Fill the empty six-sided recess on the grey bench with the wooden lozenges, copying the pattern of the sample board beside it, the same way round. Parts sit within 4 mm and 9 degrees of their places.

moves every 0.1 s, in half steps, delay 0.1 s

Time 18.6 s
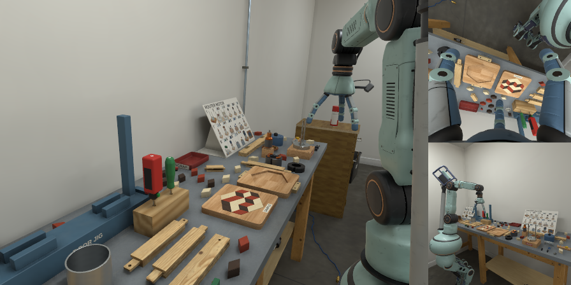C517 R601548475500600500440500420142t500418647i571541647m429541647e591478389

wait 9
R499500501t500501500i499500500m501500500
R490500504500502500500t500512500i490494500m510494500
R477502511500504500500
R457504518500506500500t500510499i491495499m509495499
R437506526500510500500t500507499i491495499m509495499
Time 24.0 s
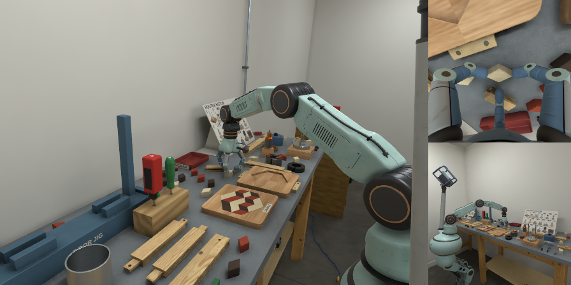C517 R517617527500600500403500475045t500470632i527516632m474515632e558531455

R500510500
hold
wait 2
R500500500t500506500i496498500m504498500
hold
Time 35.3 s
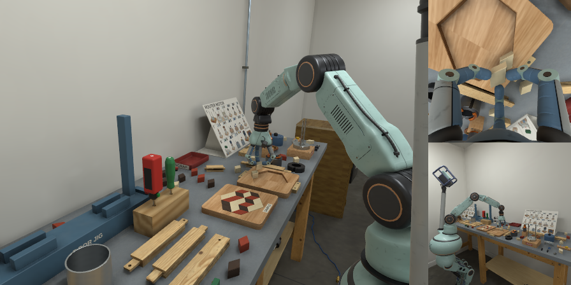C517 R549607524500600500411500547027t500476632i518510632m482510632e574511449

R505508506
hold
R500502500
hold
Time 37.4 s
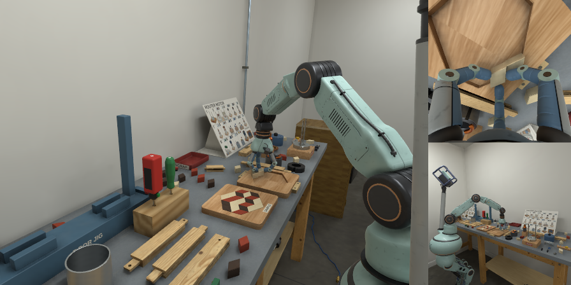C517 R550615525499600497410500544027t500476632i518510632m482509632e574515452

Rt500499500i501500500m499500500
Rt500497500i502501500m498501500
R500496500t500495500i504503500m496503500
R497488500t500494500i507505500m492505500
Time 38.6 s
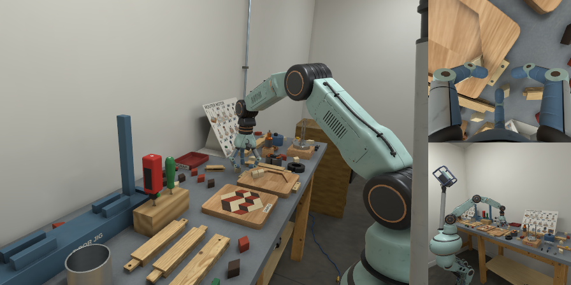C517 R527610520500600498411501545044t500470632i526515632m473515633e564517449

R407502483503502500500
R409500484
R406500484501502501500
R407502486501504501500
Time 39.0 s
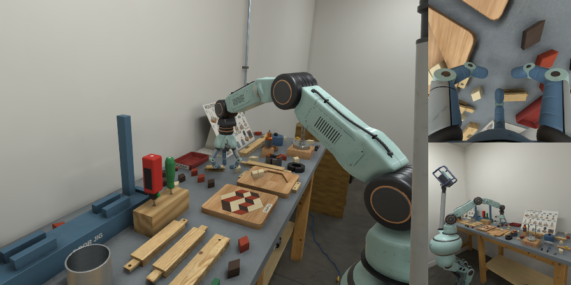C517 R507610517500600499411500547044t500470632i526515632m473515633e555525449

R416504486
R430510486500502500500
R445516488
R459520492501502501500
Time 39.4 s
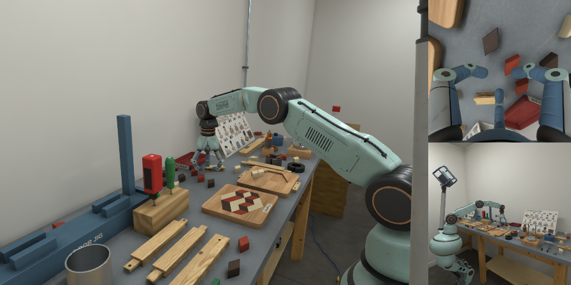C517 R491612514500600499412501548044t500470632i526515632m473515633e546536449

R472520496
R484520498
R493516498
R497510500
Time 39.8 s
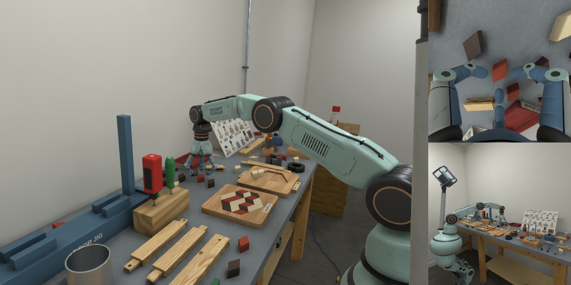C517 R487616513500600500413500549044t500470632i526515632m473515633e544541449

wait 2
R500500500
hold
R500502500t500506500i496498500m504498500
R499510501
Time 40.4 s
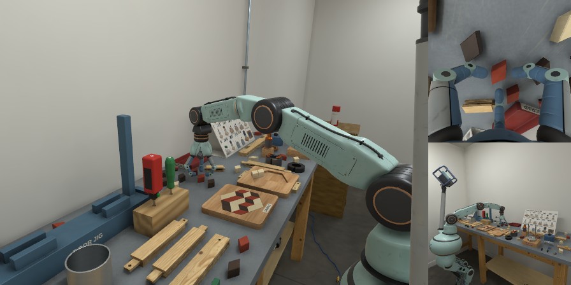C517 R487616513500600500413500549042t500471632i525515632m474515633e544541449

R499518501t500505500i496498500m504498500
R499514501500502500500t500503500i496498500m504498500
R500506500t500503500i496498500m504498500
Ri496498500m504498500
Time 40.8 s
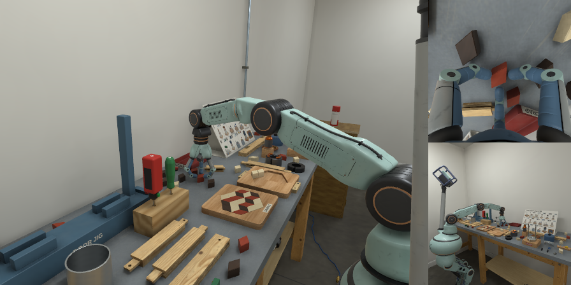C517 R486619513500600500413500549031t500477632i520512632m479512633e544542449

Rt500503500i496498500m504498500
Rt500499500i500499500m501500500
R500502500t500501499i497498498m503498498
hold
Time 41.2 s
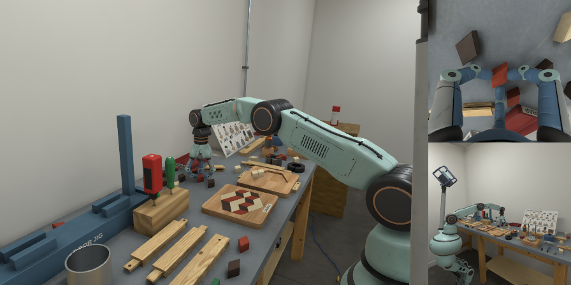C517 R486619513500600500413500549028t500477632i519511633m481511633e544542449

Rt500502499i496498498m503497498
hold
R500498500
R500488500i498497498
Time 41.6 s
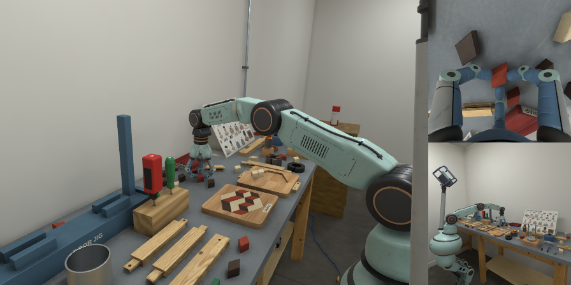C517 R486619513500600500413500549028t500477632i518511632m481511632e544542449

R501476501
R508464503500502500500
R518456505500506500500
R535456508500514500500
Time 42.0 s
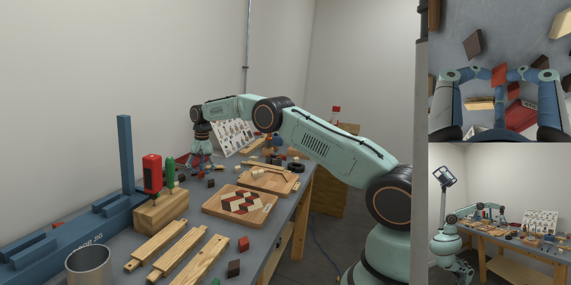C517 R489611514499600500415500552027t500477633i518511632m482511632e545538449

R553464513500522500500
R574474518499530499500
R590482520499534499500
R596492523500536500500
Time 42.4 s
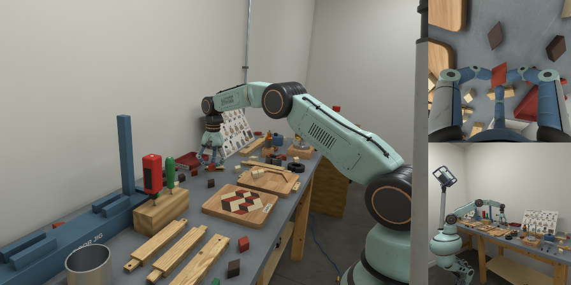C517 R504606517500600500427500568027t500477633i518511632m482511632e553526449

R597496524500538500500
R597498521500538500500
R597500521500538500500i499497500m502497499
R596500523499538499500
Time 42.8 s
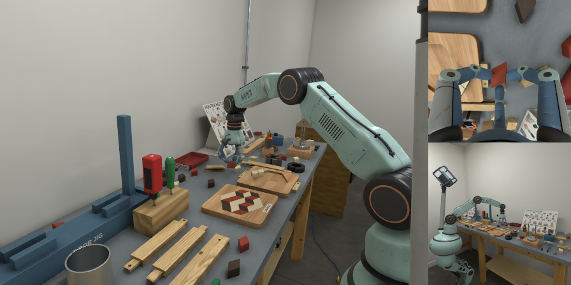C517 R525606523499600500449499586027t500477633i518511632m482511632e564517449

R597500524499538499500
R596500523500538500500
R596500523500538500500
R584502520501532499500
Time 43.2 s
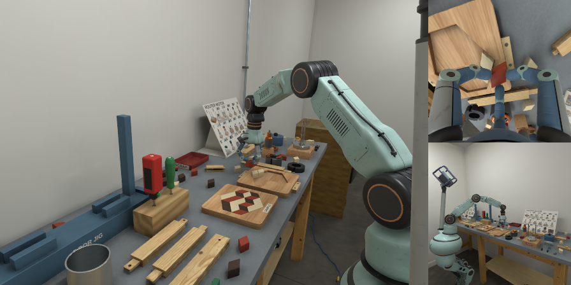C517 R546606528498600500476500597027t500477633i518510633m482510633e573514451

R572504518500528497500
R556506513499522499500
R542510510500516500500
R528512507500510500500
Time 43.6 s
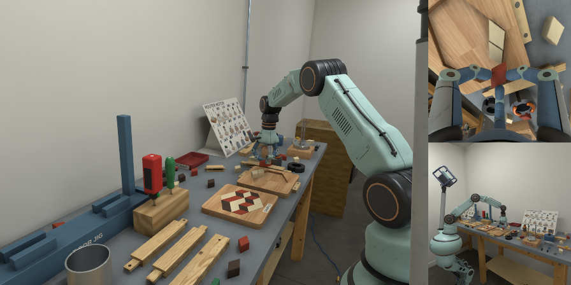C517 R559607531499600500493500600027t500477633i518510633m482510633e578513453

R517510503
R507508502501502499500
R501506501
R500502500500500500500
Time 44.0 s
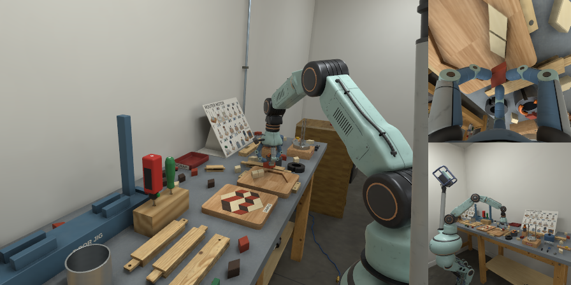C517 R561609532499600500496500600027t500477633i518510633m482510633e579513453

hold
R500500500
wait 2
R500502500497502503500
R500506500496504504500
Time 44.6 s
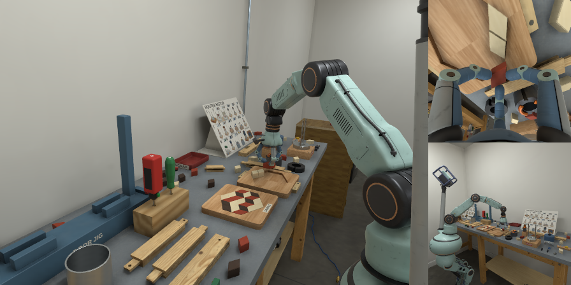C517 R561609531499600500496500600027t500477633i518510633m482510633e579514454

R500510500497504503500
R500510500
R500510500
R500510500
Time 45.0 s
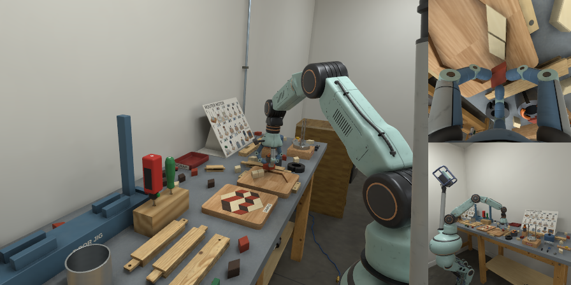C517 R561611531497600498498502600027t500477633i518510633m482510633e579515455

R500512500
R500512500
R500512500
R500512500
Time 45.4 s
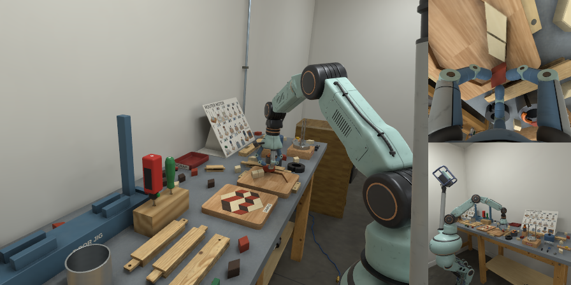C517 R561614531497600498498502600027t500477633i518510633m482510633e579516455

R500512500
R500508500
hold
hold
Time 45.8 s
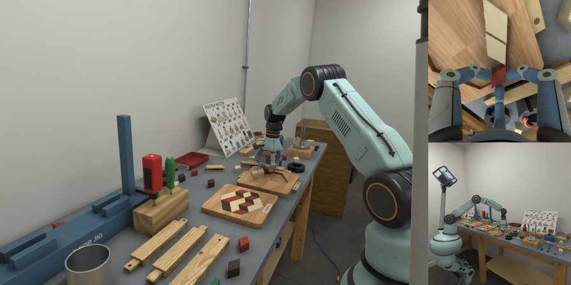C517 R561616531497600498498502600027t500477633i518510633m482510633e579517456

R500502500m500498499
Rt500501500i499499500m500499500
Rt500499500i501500500m499500500
Rt500497500i503502500m497502500
R500494500t500494500i505503500m495503500
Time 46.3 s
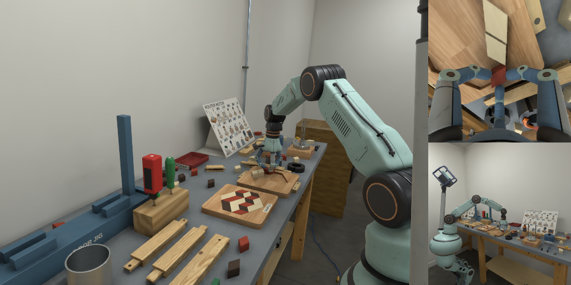C517 R561616531497600498498502600029t500475633i519510633m481511633e579517456

R499488499t500493500i508505500m493504500
R496478487t500496500
R491472473m496502500
R485472451
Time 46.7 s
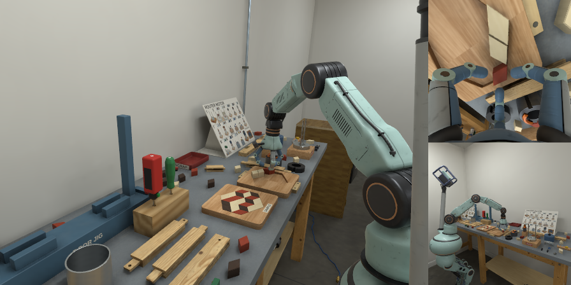C517 R560611527497600498498502600045t500469633i526515633m474515633e579513453

R478476430499502499500
R472484409
R467490394499502499500
R465494387
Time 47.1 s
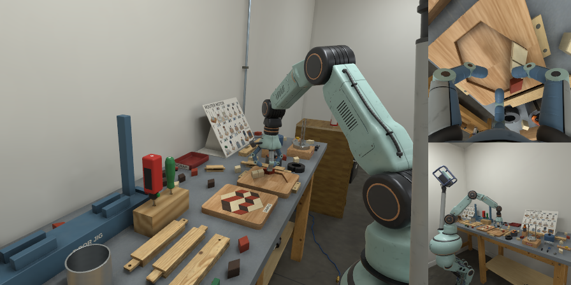C517 R554608510498600498499502600045t500469633i527515633m473515633e577501440

R467498389500502500500
R467500389500504500500
R467498389
R465498390499502499500
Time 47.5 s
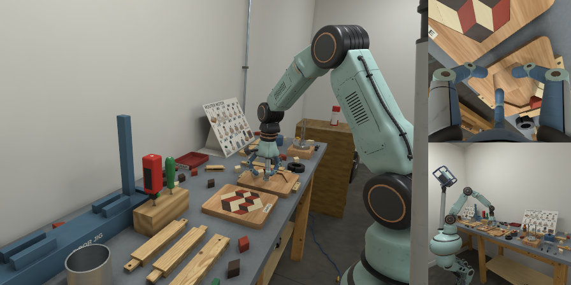C517 R547608485498600499501501600045t500469633i527515633m473515633e576491424

R465498390
R465500390
R465500387497502500500
R465500387499504499500
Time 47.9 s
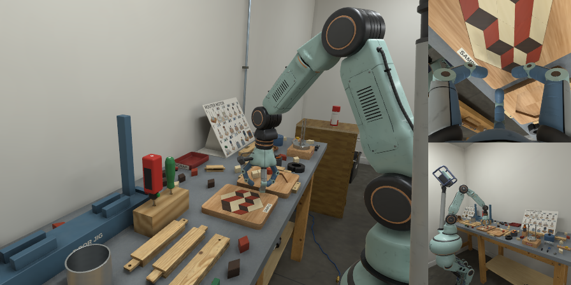C517 R539608461499600499503501600045t500469633i527515633m473515633e577485411

R464498389
R464498389499502501500
R465500390499502501500
R465500390
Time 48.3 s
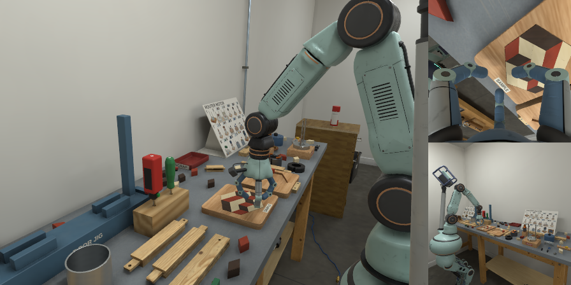C517 R532608437499600500504500600045t500469633i527515633m473515633e580482401

R465500390497502500500
R465500390497504500500
R464500391
R462500387
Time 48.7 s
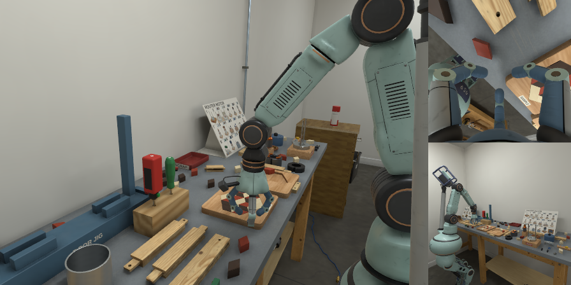C517 R525608413499600500506500600045t500469633i527515633m473515633e581481396

R462500390499502499500
R466504403
R472512414497502500500
R478520433
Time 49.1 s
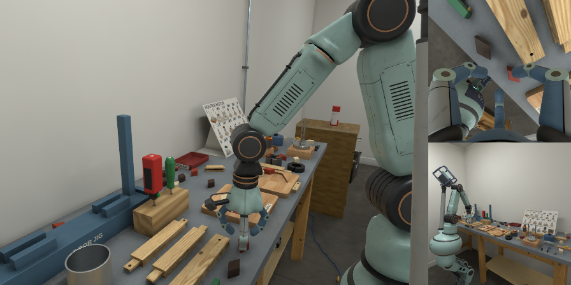C517 R518609391500600501508499600045t500469633i527515633m473515633e575482393

R483524450
R487528468
R492528483
R497520491
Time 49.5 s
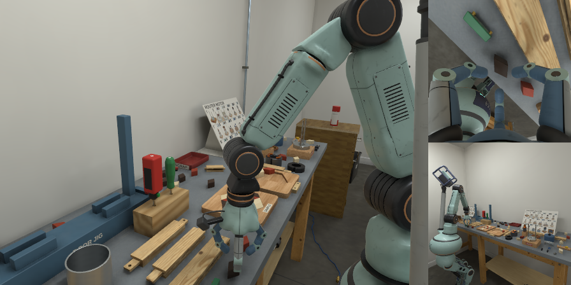C517 R515615383500600500508500600045t500469633i527515633m473515633e568485392

R499512496
R499506499
hold
hold
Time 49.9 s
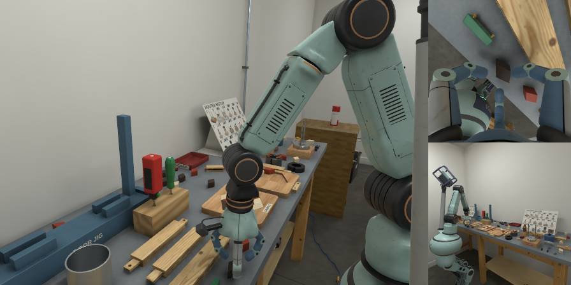C517 R515616382500600500508500600045t500469633i527515633m473515633e567485391

hold
R497502506501502501500
R494506508
R496510507
R499514501
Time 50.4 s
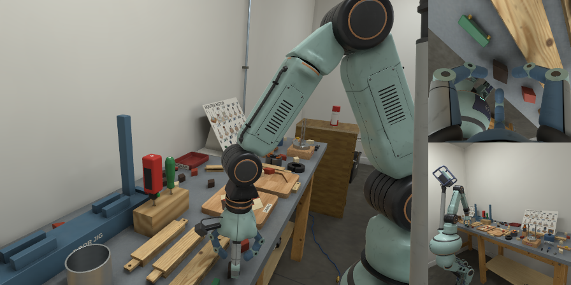C517 R514618384500600500509500600045t500469633i527515633m473515633e566486392

R500512500
R500508500
hold
hold
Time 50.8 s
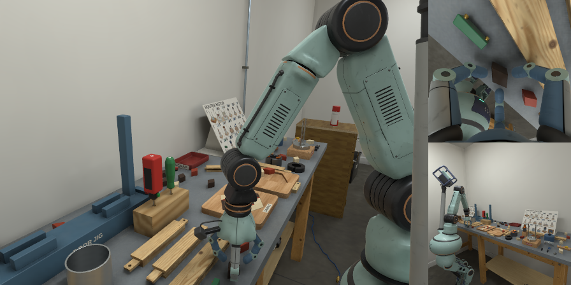C517 R514620384499600500509500600045t500469633i527515633m473515633e564486392

hold
Rt500503500i495497500m505498500
hold
Rt500503500i495497500m505498500
Rt500506500i495497500m504497500
Ri495497500m504497500
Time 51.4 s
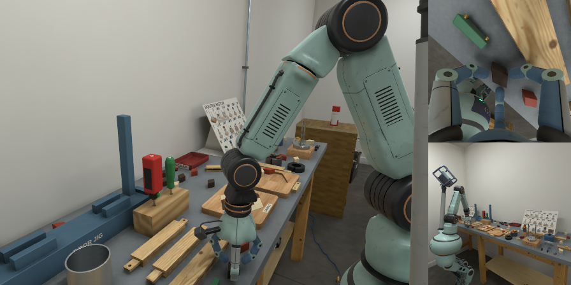C517 R514620384499600500509500600036t500473633i522512633m478513633e564486392

Ri495497500m504497500
Rt500503500i495497500m505497500
Rt500500499i497499498m503499498
Rt500501498i496498497m504499497
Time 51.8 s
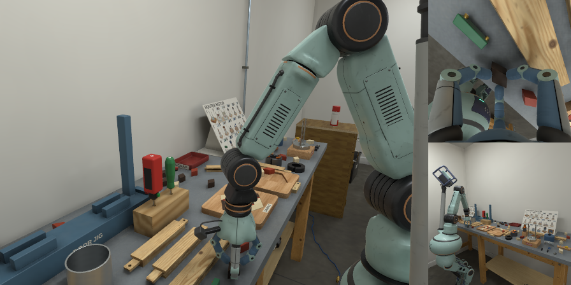C517 R514619384499600500509500600029t500477634i519510634m481510634e564486392

hold
R500494500i497498498m503499498
R500480500
R501464504500502500500
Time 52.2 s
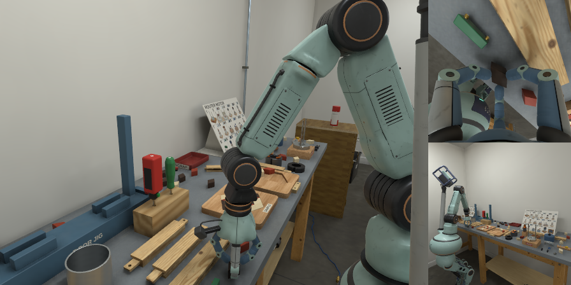C517 R514617384499600500509500600028t500476633i518510633m481510633e566486392

R504452516500506500500
R509450533500514500500
R517454553500522500500
R525464576501530499500
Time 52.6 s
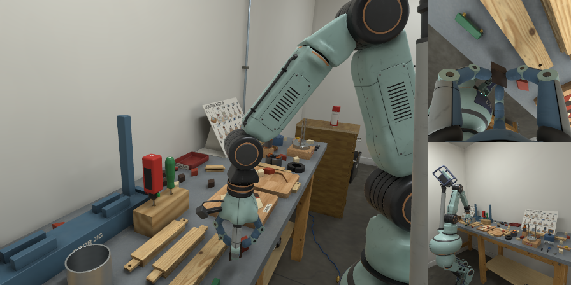C517 R516607391499600500519500598028t500476633i518510633m481510633e576482393

R531478597501540499500
R535488613501546499500
R537496619501548499500
R536500617501548499500
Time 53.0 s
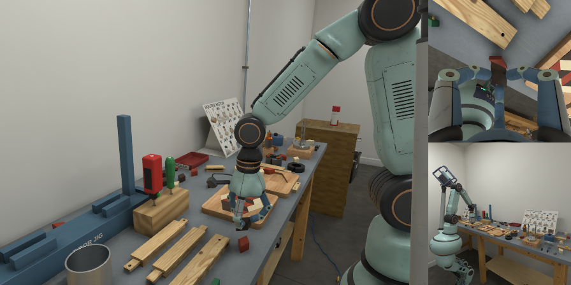C517 R524604414499600499549501587028t500476633i518510633m481510633e583480396

R535500616503546500500
R537500616503546500500
R537502619503548500500
R536502617501548499500
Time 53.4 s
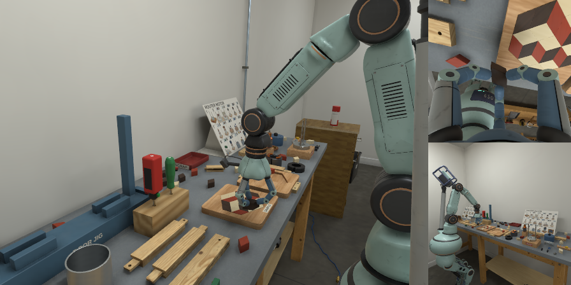C517 R531604439499600499576501565028t500476633i518510633m481510633e581482401

R537502619501548499500
R536502617503546497500
R537502619503548497500
R536502617503548500500
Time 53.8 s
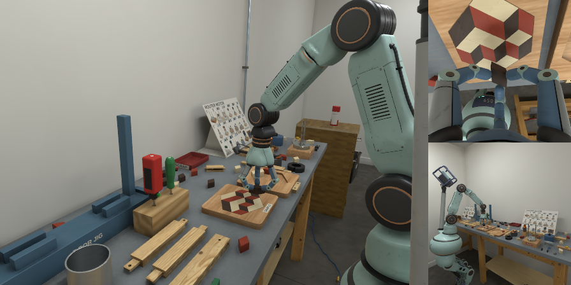C517 R539604464499600499594501534028t500476633i518510633m481510633e578485411

R536502617503546500500
R537502619501546499500
R537504619501548499500
R537504619503548500500
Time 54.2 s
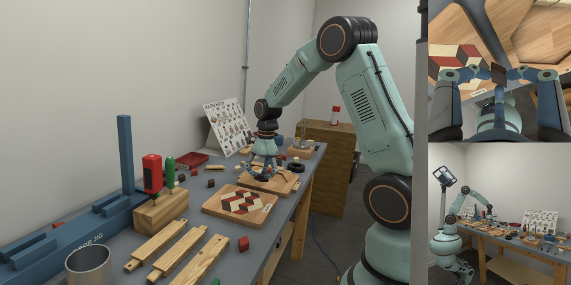C517 R547604490499600500600501499028t500476633i518510633m481510633e576492425

R536502617503548500500
R535504610501544499500
R531508597501538499500i498497498
R526510580503532500500
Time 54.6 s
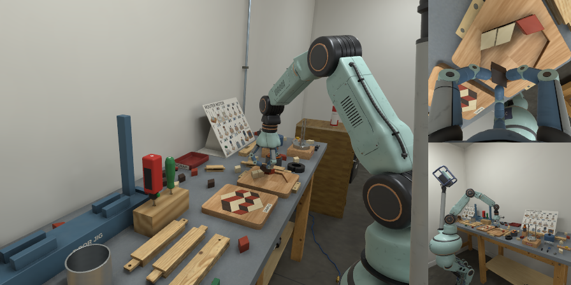C517 R555604513499600500594501467028t500476633i519510633m481510632e577501440

R518514560503526500500
R511516541501518499500
R508518526500508500500
R505514514501504501500
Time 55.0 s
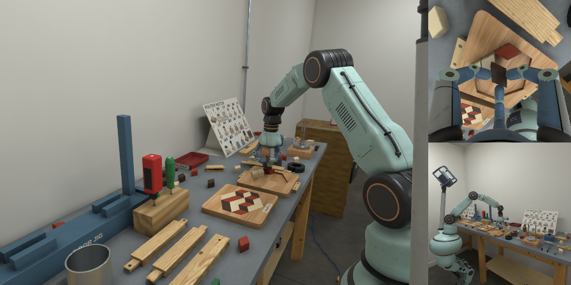C517 R558607523499600500589501454029t500476633i519510633m482510632e578508447

R501510507
R500506503
hold
Rm501498499
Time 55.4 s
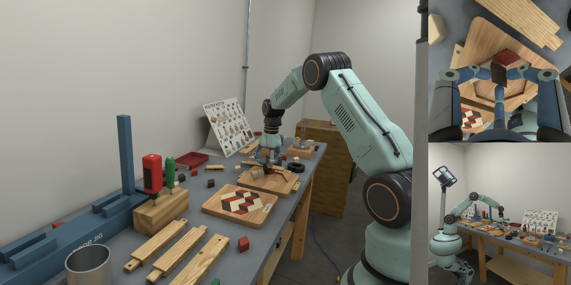C517 R558609524499600501588502453029t500476633i519510633m482510632e578508448

hold
hold
R499500499503502497500
R500502497506504495500i498499499m501500500
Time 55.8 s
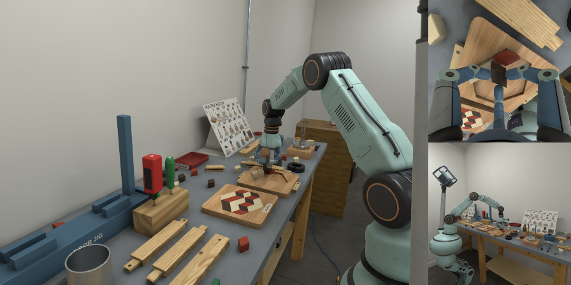C517 R558609524499600502588501453028t500476633i519509632m481509632e578508448

R500506497506504495500
R501510499
R500512500501502499500i498498499
R500512500
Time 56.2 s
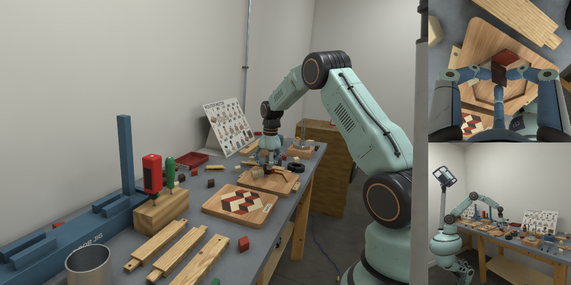C517 R558611524502600504587501451028t500476632i519510632m481509632e577508447

R500512500
R500512500
R500510500m502501499
R500510500
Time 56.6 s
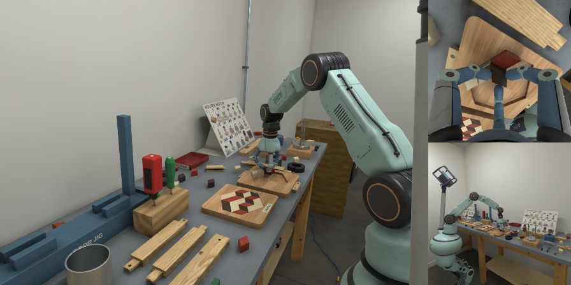C517 R558613524502600505587500451028t500476632i519510633m481509632e577509448

R499510501
hold
R499502501
hold
